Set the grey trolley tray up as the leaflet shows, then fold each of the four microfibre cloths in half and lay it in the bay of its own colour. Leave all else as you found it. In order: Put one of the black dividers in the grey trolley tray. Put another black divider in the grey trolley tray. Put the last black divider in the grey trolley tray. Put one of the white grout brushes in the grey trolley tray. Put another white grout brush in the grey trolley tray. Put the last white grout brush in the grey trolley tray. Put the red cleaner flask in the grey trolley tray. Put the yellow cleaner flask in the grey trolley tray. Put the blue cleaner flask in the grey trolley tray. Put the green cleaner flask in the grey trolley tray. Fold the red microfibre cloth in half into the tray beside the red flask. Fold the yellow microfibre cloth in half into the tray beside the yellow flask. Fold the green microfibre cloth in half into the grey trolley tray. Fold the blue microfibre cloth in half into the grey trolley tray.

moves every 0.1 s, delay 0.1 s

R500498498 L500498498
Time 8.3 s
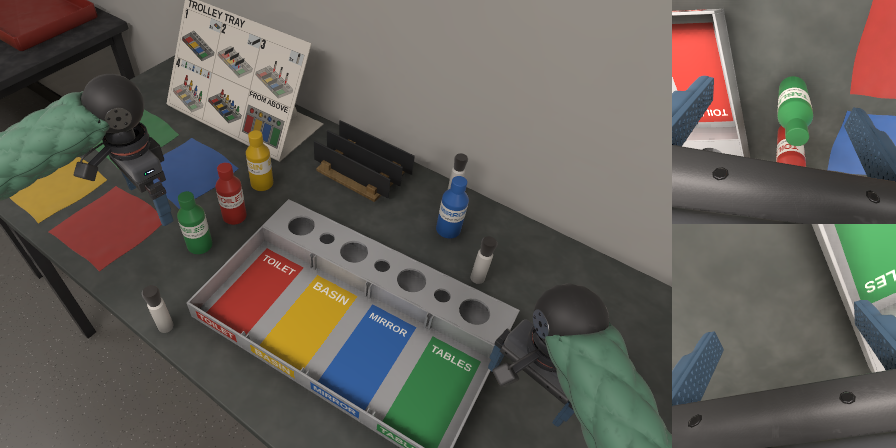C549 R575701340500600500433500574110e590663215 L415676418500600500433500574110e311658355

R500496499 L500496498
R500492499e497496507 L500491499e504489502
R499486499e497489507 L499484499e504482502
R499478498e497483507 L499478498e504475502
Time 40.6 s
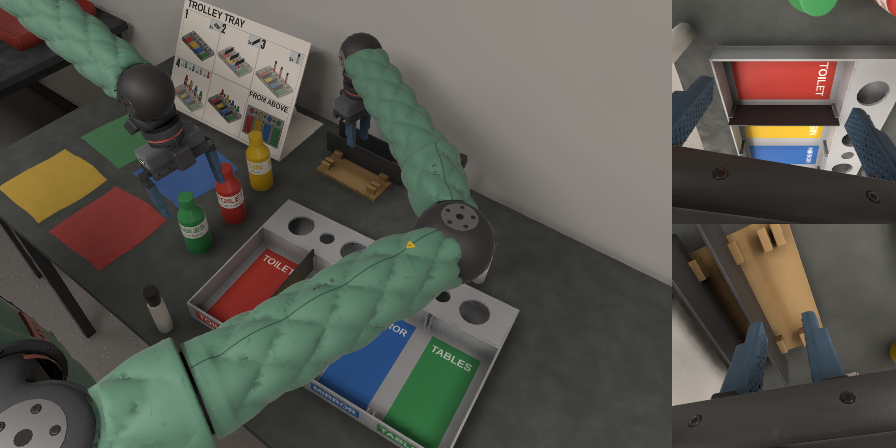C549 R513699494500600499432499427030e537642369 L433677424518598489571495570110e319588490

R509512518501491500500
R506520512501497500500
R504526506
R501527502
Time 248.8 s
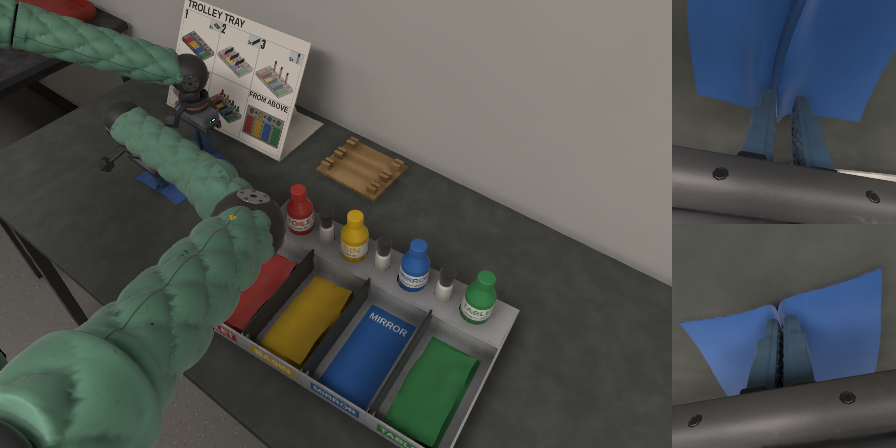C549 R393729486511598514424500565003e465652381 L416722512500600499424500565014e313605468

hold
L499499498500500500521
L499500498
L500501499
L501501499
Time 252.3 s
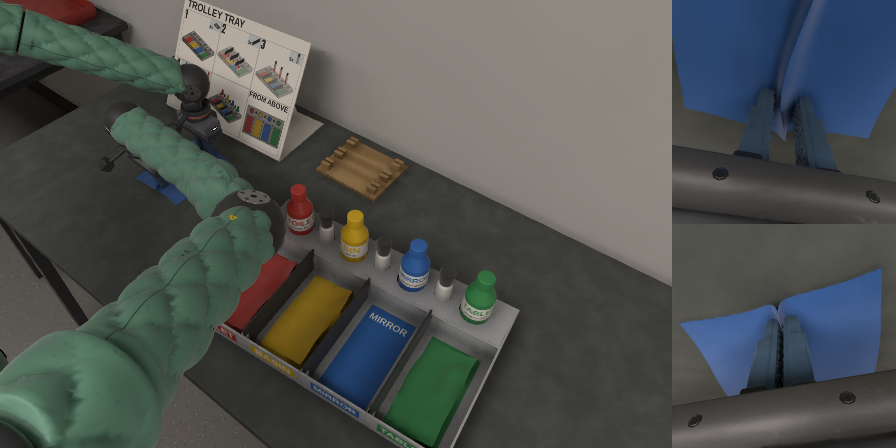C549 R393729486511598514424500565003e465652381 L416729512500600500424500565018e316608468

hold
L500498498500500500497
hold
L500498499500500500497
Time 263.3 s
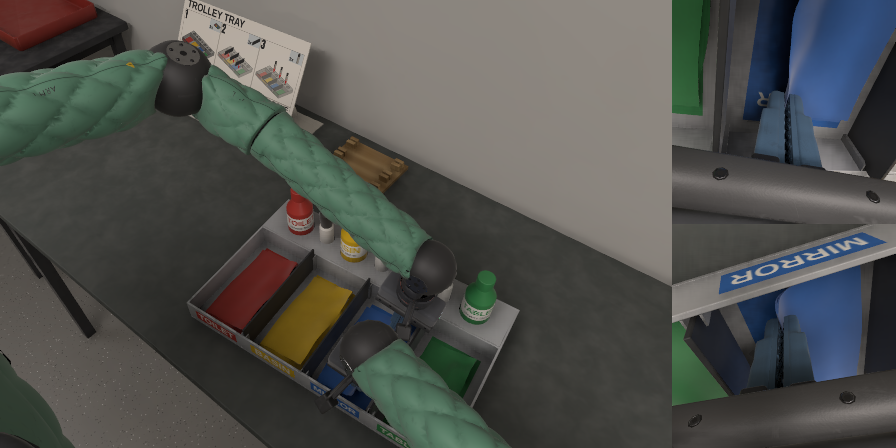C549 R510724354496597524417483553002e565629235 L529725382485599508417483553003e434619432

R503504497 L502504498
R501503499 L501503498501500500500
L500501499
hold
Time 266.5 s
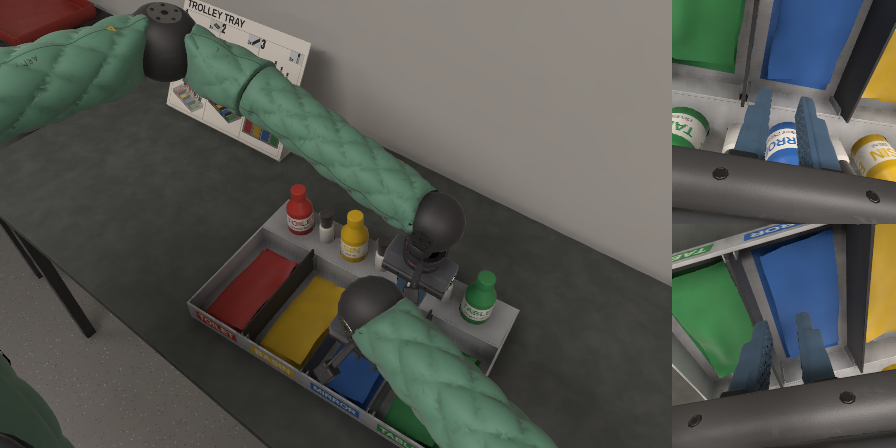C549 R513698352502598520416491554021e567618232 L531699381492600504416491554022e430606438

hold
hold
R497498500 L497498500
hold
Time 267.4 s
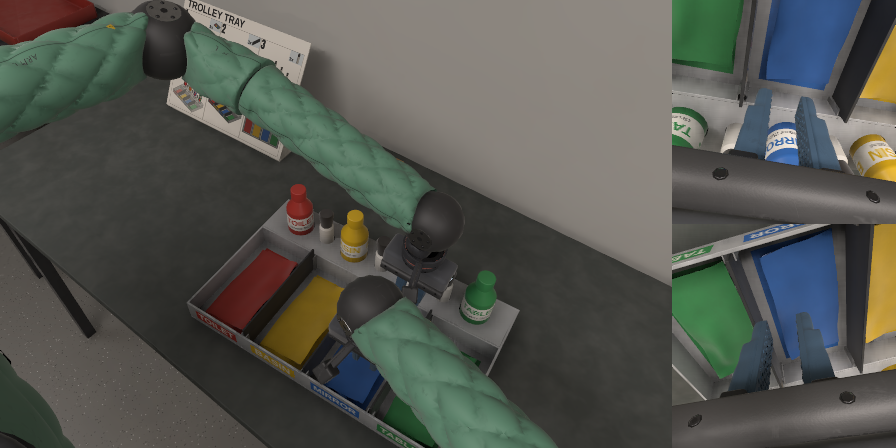C549 R512697351503598519416492554021e567617232 L529696382493600504416492554038e426604442

R500480493498500498540 L467469514498500497540e469485524
R501478492497500498540 L464466515498500497540e465484525
R502478491497500498540 L462467514498500497521e465485523
R502479491498500498524 L460470511498500498500
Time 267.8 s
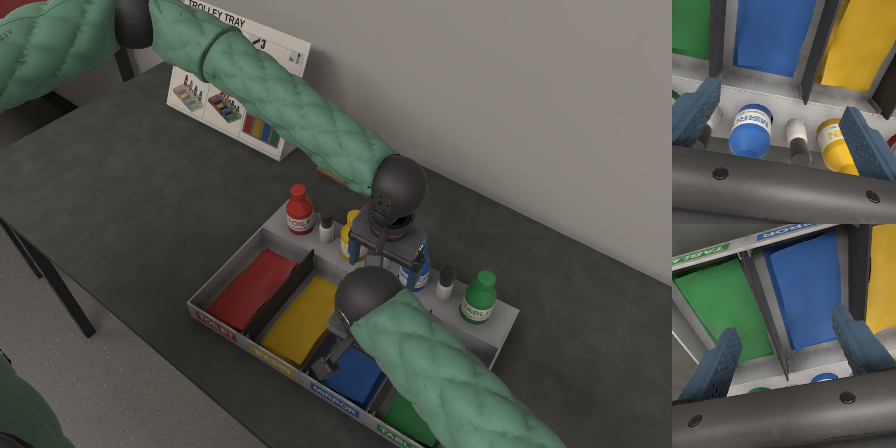C549 R513689348505599516416496554097e567614229 L515684388498600501416498554110e410595453

R503479490497500498500 L457473507
R504480490497500499500 L453478502499500500500
R505480490497500499500 L452482499e467491515
R506480489497500500500 L449484497e468490513
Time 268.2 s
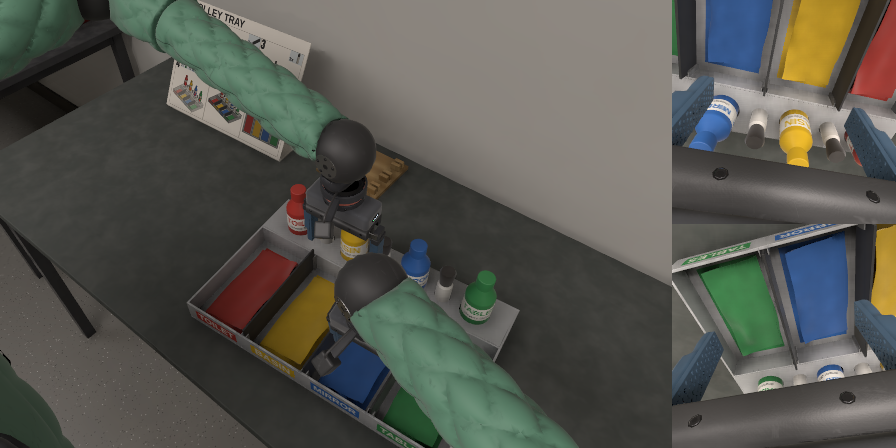C549 R515681344507599512416499554110e567610226 L497674390500600500416500554110e393590461

R506481489497500501500 L450484496500500500500
R508482489497500501500 L449485495
R508483489498500501500 L450486495
R509483488498500502500 L448485495
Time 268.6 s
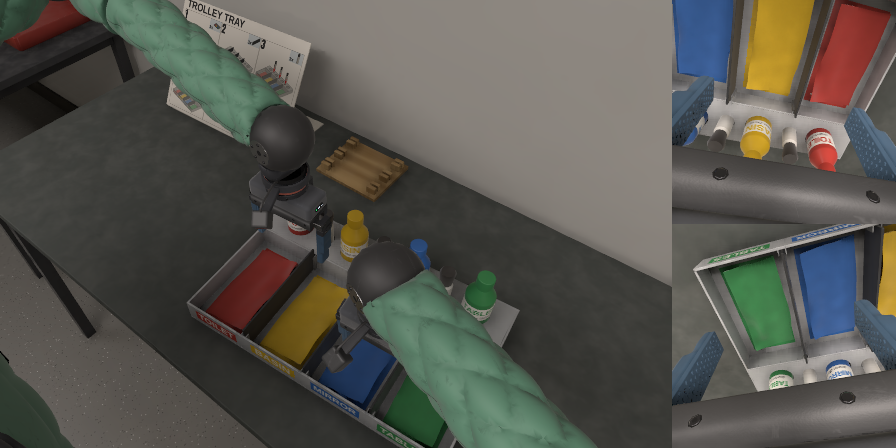C549 R518673340506599508416501554110e565605220 L477668389501600500416500554110e378586466

R509484488497500502500 L450485496e465491508
R508486491 L458487496
R506489493498500501500 L469491497
R503494496 L482495499
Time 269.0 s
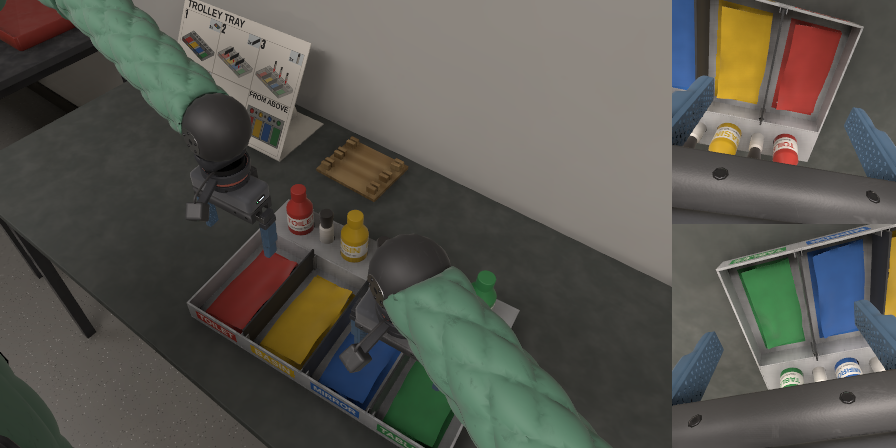C549 R522668336504600506416500554110e564603214 L458662387500600500416500554110e365582469

hold
hold
L499499499
hold
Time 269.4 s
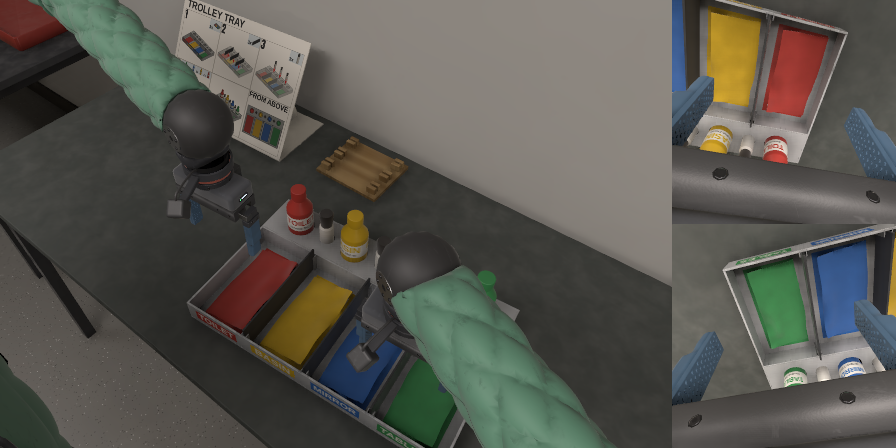C549 R523667335503600505416500554110e564603214 L456662387500600500416500554110e363582469

hold
hold
hold
L499499500
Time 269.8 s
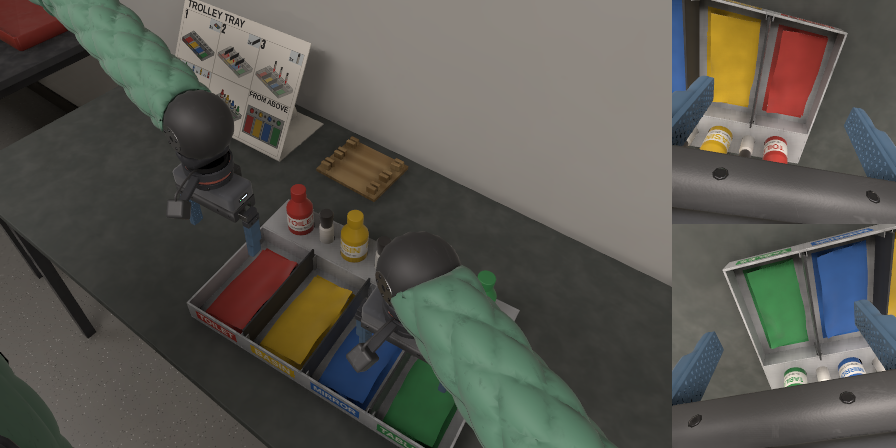C549 R523667335503600505416500554110e564603214 L455662387500600500416500554110e363582469

hold
hold
hold
hold
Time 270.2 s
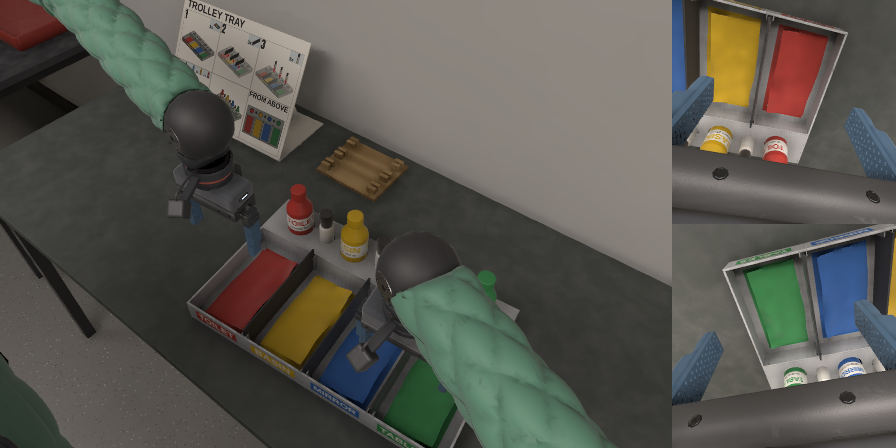C549 R523667335503600505416500554110e564603214 L456662387500600500416500554110e363582469

hold
hold
hold
hold
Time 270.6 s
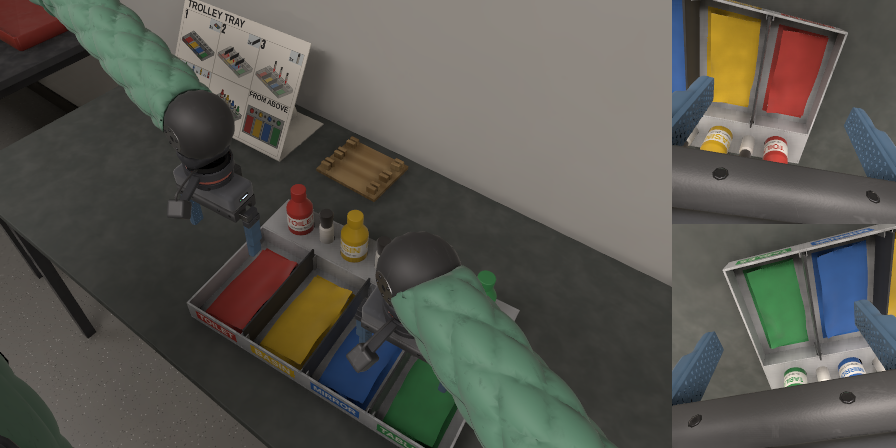C549 R523667335503600505416500554110e564603214 L455662387500600500416500554110e363582469

done
